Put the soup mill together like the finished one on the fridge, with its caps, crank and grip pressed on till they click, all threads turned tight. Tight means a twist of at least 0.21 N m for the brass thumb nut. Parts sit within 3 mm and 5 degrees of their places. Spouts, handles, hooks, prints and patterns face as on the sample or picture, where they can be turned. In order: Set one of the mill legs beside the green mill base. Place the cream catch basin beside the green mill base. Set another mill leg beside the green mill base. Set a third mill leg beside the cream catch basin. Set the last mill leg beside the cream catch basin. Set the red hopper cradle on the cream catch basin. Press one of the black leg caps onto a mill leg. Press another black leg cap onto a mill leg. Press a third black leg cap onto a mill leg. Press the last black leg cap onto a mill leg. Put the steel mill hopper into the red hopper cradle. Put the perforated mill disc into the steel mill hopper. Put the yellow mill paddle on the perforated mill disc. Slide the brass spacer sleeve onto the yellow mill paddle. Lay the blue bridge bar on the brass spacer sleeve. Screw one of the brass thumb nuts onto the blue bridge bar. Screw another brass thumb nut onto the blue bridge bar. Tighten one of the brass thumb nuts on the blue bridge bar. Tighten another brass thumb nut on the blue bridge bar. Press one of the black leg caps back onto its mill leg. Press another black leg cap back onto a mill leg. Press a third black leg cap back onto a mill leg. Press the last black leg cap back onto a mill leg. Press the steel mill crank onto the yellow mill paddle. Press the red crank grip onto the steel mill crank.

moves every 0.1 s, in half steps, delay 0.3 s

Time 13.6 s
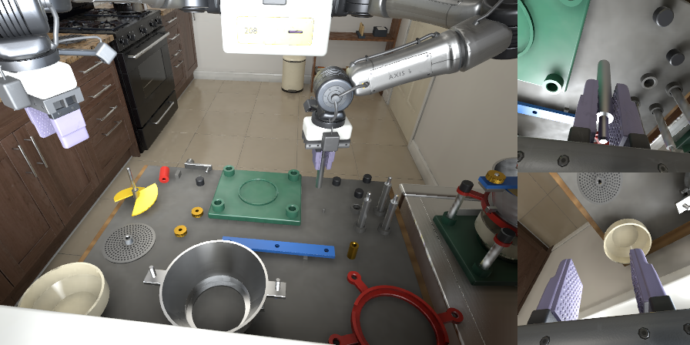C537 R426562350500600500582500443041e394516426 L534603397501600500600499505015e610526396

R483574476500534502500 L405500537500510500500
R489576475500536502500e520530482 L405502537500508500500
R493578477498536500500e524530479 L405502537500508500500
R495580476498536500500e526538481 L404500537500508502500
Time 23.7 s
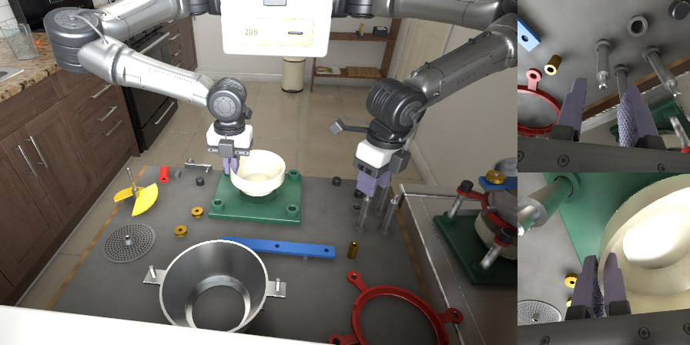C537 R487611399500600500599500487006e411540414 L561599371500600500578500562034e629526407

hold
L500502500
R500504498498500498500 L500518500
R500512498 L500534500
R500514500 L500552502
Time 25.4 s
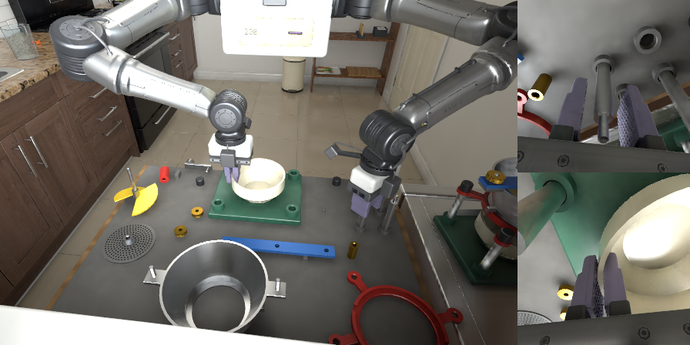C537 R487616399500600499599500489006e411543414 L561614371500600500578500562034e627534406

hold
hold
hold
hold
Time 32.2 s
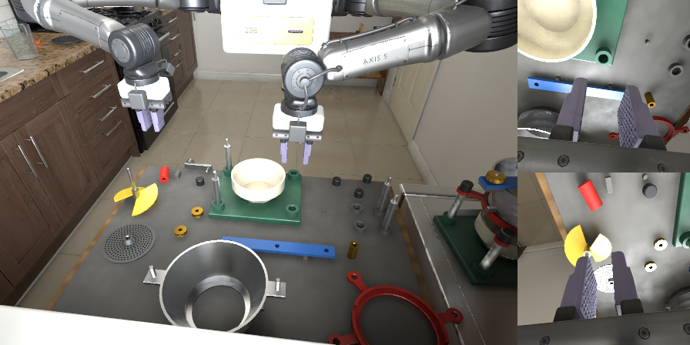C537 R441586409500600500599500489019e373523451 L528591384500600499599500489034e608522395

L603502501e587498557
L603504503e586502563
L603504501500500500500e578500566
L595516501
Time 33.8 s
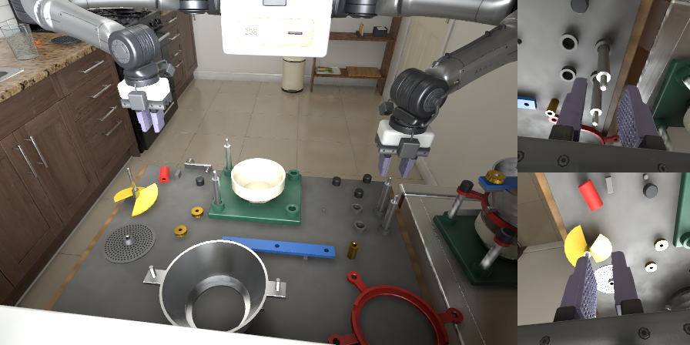C537 R441586409500600500599500489019e373523451 L577601384500600500599500489034e644526421

L500550500
R500500500 L500532498
L500516500
hold
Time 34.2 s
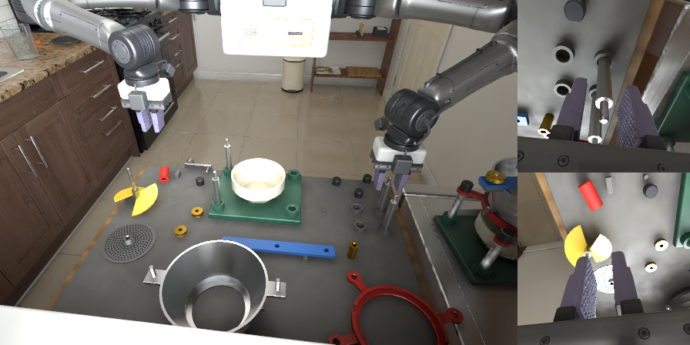C537 R441586409500600500599500489019e373524452 L576612384500600500599500489034e642530418

hold
L500498500500500500466
hold
hold
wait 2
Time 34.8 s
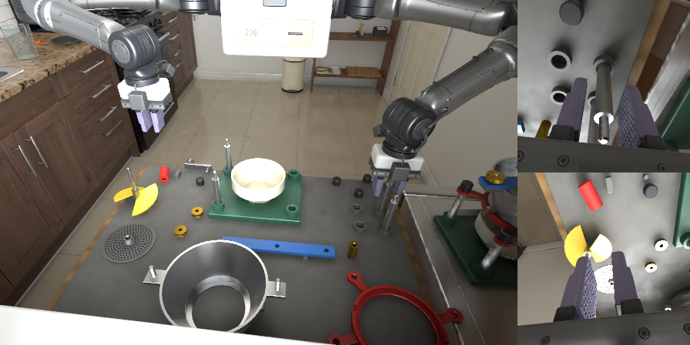C537 R441586409500600500599500489019e373523452 L576614384500600500599500489034e641531418

hold
hold
hold
L500488500
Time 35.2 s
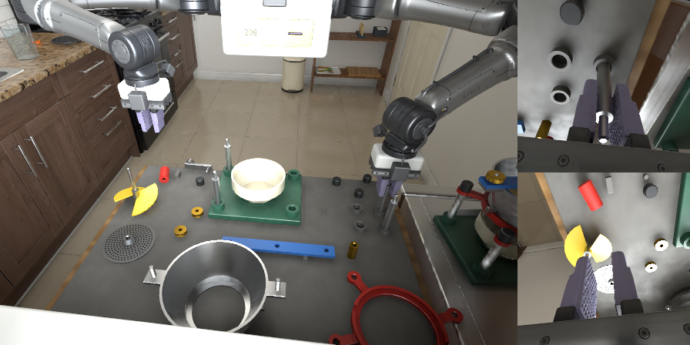C537 R441586409500600500599500489019e373523452 L576614384500600500599500489015e641531418

L500472500
L494448503
L485432510
L460440523
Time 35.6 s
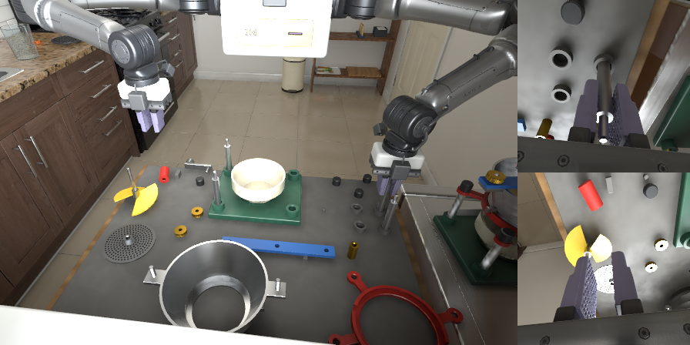C537 R441586409500600500599500489019e373523452 L576611384500600500599500489015e642530419

L434460536e470484469
L416486544e450492451
L413504546e442502446
L415510548
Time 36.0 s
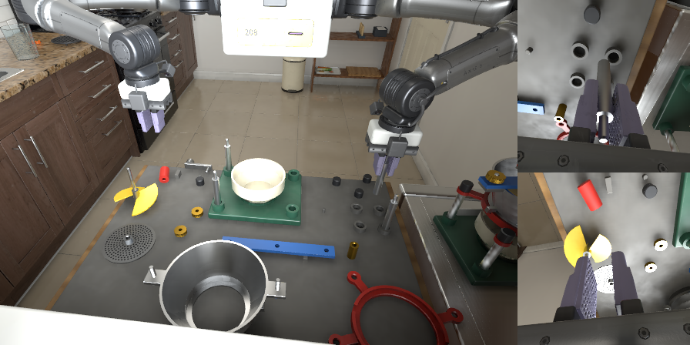C537 R441586409500600500599500489019e373523452 L568599389500600500599500489015e640526416

L415510548
L413510548
L413512548
L419510545e417518457
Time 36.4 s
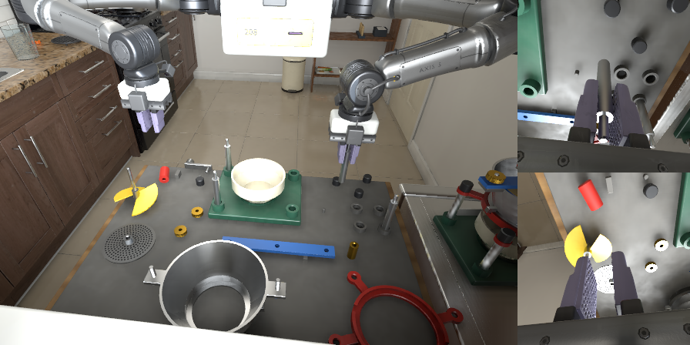C537 R441586409500600500599500489019e373523451 L549600399500600500599500489015e626528404

L426508540e417510463
L445506530
L466504520
L485502510
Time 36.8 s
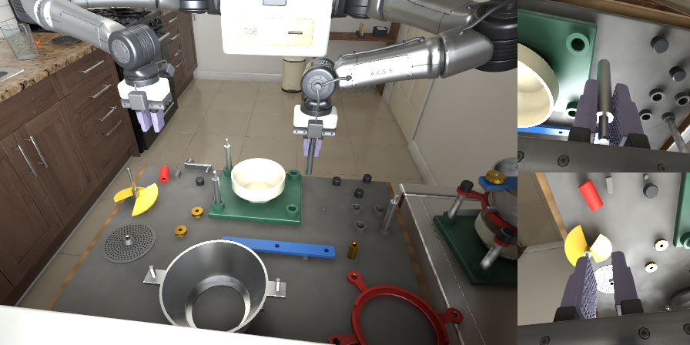C537 R441586409500600500599500489019e373523451 L531603409500600500599500489015e607531395

L496500502
hold
hold
L500506498
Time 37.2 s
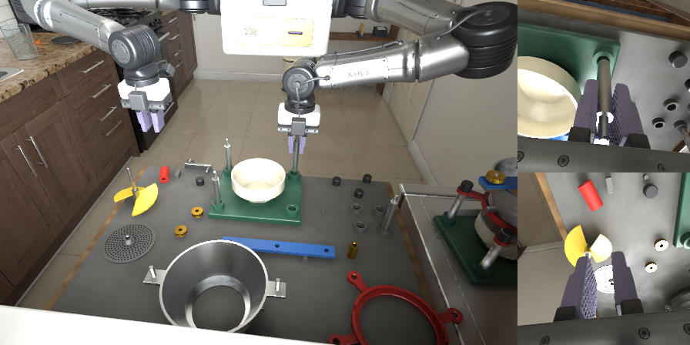C537 R441586409500600500599500489019e373523451 L526603412500600500599500489015e602533393

L500512498
L500514500
L500514500
L500516500
L500518500
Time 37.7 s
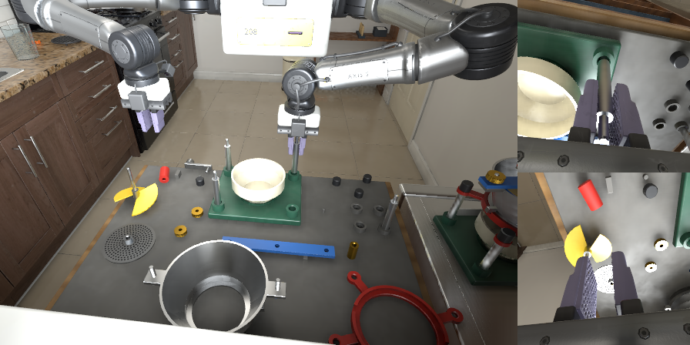C537 R441586409500600500599500489019e373523452 L526605412500600500599500489015e602534393

L500516500
L500512500
L500506500
hold
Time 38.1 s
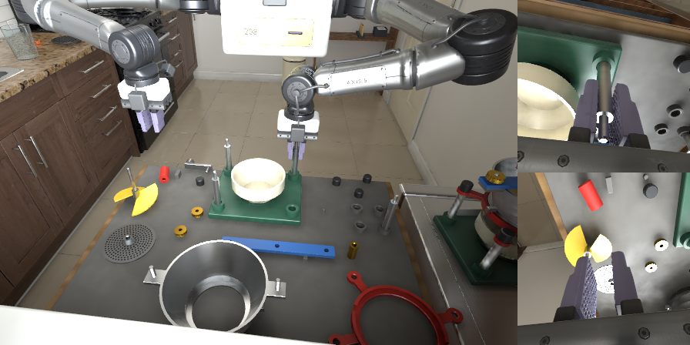C537 R441586409500600500599500489019e373523452 L526608412500600500599500489015e601537393

hold
L500502500500500500513
hold
hold
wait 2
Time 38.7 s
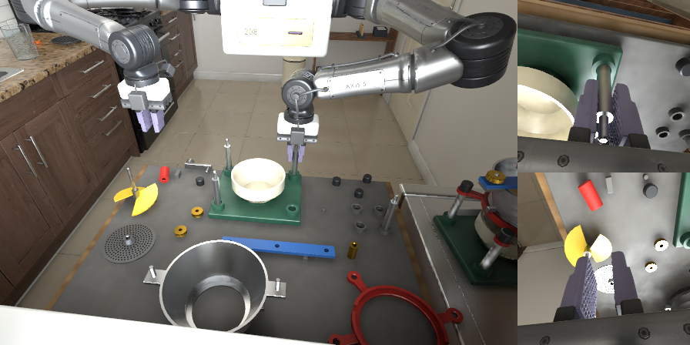C537 R441586409500600500599500489019e373523452 L526610412500600500599500489015e601537393

hold
hold
hold
hold
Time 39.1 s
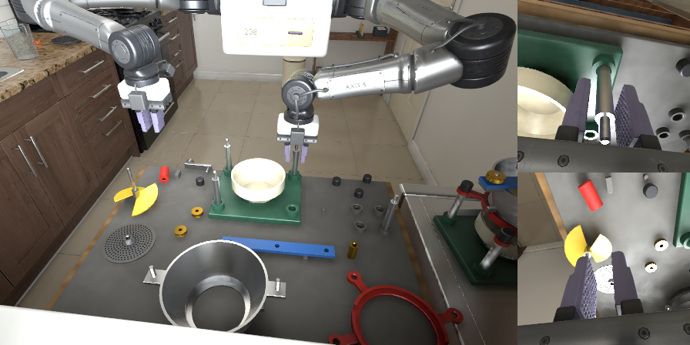C537 R441586409500600500599500489019e373523452 L526610412500600500599500489028e601538393

L500486500
L500468500500500500506
L500440500
L506422495e512444501
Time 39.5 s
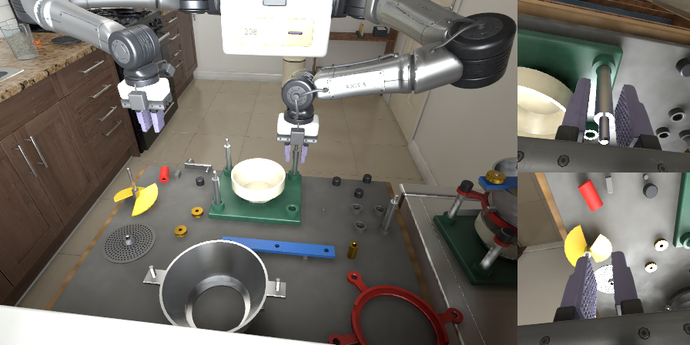C537 R441586409500600500599500489019e373523452 L526610412500600500599500489028e601537393

L526426477
L550444458
L568472442
L575494433
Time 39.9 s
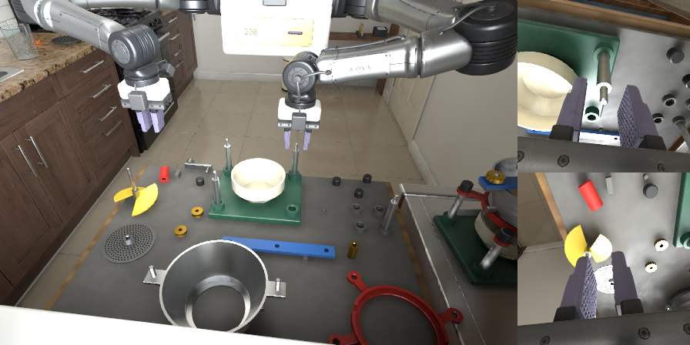C537 R441586409500600500599500489019e373523452 L527596411500600500599500488034e606527394

L577504431
L579504431e569492543
L581504433e559494542
L579504431e548498537
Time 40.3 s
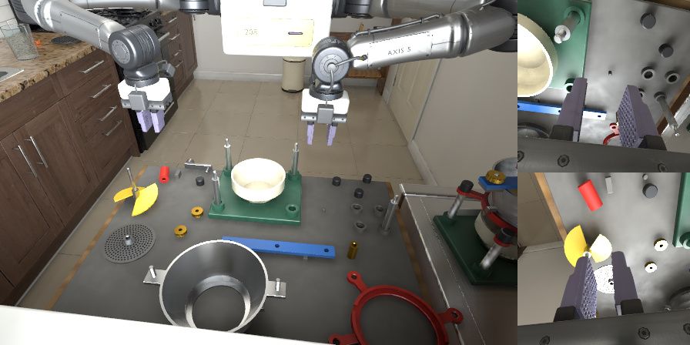C537 R441586409500600500599500489019e373523452 L542590398500600500599500489034e623524403

L579504431e544500535
L577506431e536498530
L572518438
L560528447
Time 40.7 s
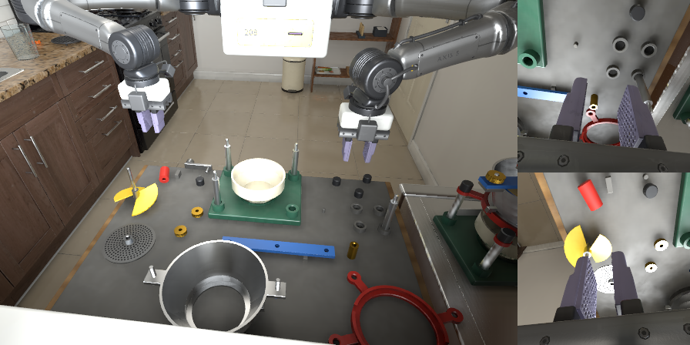C537 R441586409500600500599500489019e373523451 L559591383500600500599500489034e634523411

L537536468
L515534486
L502520496
hold
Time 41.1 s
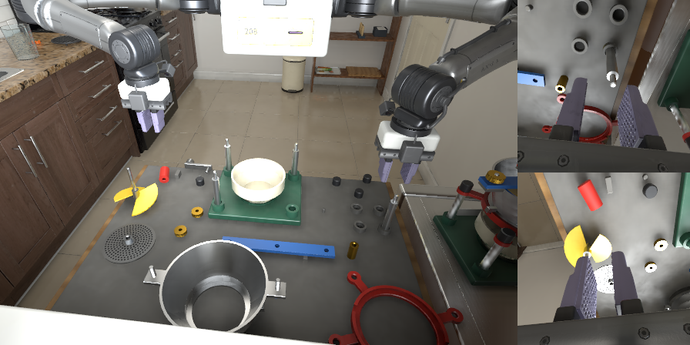C537 R441586409500600500599500489019e373523451 L574596370500600500599500489034e638525414

L500500500
hold
hold
hold
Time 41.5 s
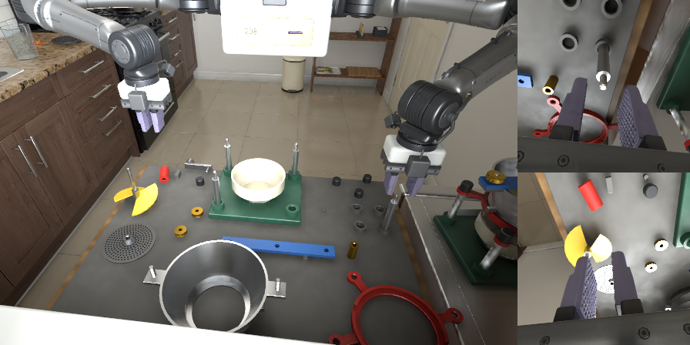C537 R441586409500600500599500489019e373523451 L575600369500600500599500489034e638527414

L500516502
L498534502
L498552502
L498558500
L500548500
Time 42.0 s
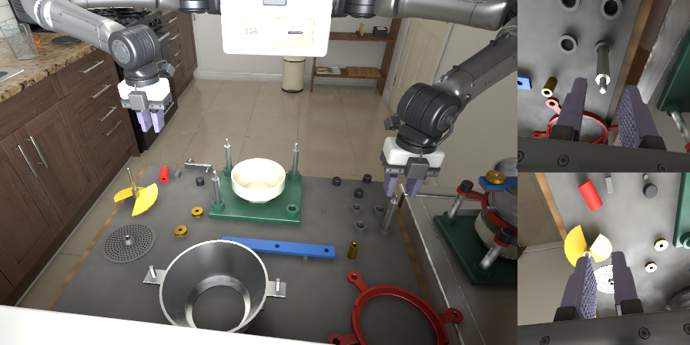C537 R441586409500600500599500489019e373523451 L575603370500600500599500489034e637528414

L502532500e493510495
L502516500e496502496
Le498500498
hold
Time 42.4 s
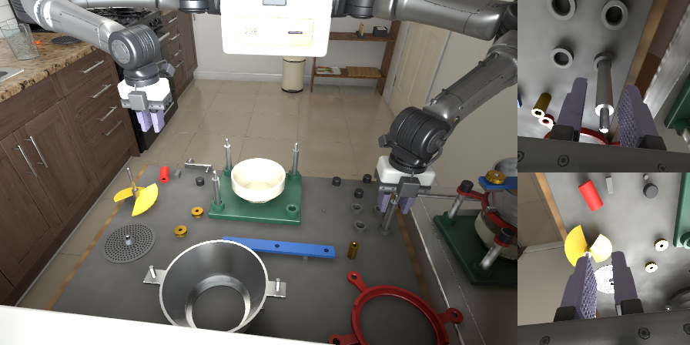C537 R441586409500600500599500489019e373523451 L575614370500600500599500489034e636533412

L498500500500500500466
hold
L500500500
hold
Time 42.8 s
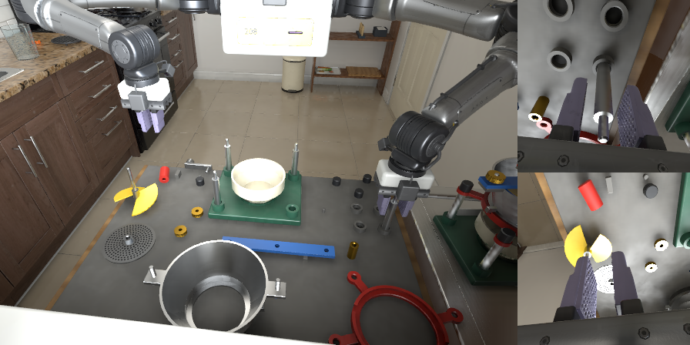C537 R441586409500600500599500489019e373523451 L575614370500600500599500489034e635533412

hold
hold
hold
hold
hold
